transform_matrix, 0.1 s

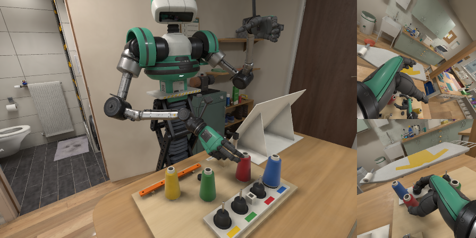R 516 -98 133, 42 67 -61, 85 -53 0, 55, tips 15 11 125, 24 82 125, 7 82 125, -10 41 66, -22 39 60. L 467 24 532, 16 -94 -29, -98 -18 4, 96, tips 15 12 123, 21 -106 124, 4 -106 125, -13 -107 122, -28 -104 102. Base. Camera 842 -545 464, -78 51 -36, 56 83 -5
right matrix: 0.324 0.849 0.417 0.516 0.519 -0.528 0.672 -0.098 0.791 -0.001 -0.612 0.133; gripper: 0.055; thumb: 0.015 0.011 0.125; index: 0.024 0.082 0.125; middle: 0.007 0.082 0.125; ring: -0.010 0.041 0.066; little: -0.022 0.039 0.060
left matrix: 0.091 -0.982 0.163 0.467 -0.277 -0.182 -0.944 0.024 0.957 0.040 -0.288 0.532; gripper: 0.096; thumb: 0.015 0.012 0.123; index: 0.021 -0.106 0.124; middle: 0.004 -0.106 0.125; ring: -0.013 -0.107 0.122; little: -0.028 -0.104 0.102
base: 0.000 0.000 0.000

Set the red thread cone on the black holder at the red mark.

right matrix: 0.326 0.849 0.416 0.524 0.526 -0.528 0.667 -0.088 0.786 0.001 -0.618 0.116; gripper: 0.056; thumb: 0.015 0.011 0.124; ring: -0.010 0.040 0.065; little: -0.021 0.039 0.060
left matrix: 0.091 -0.982 0.163 0.468 -0.276 -0.182 -0.944 0.024 0.957 0.041 -0.288 0.532
